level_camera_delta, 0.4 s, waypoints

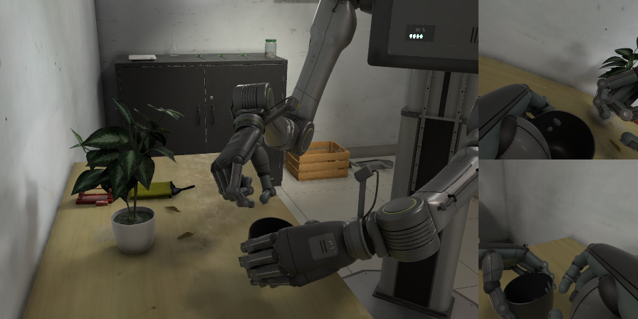R 39 361 753, 30 87 -40, -63 -14 -76, 12, tips 20 34 129, 21 77 130, 8 51 87, -11 48 77, -25 47 70. L 58 408 695, -40 53 75, 88 0 47, 78, tips 17 -4 148, 25 -100 149, 5 -100 149, -15 -96 145, -32 -106 130. Camera 1246, 0 33 94, 100 -1 0

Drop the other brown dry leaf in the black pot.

R456535604510501510502t500499499i500502500m500500501r500500501l500499501 L500500500500500500485t500490500i500505500m500504499r500501500l500500500
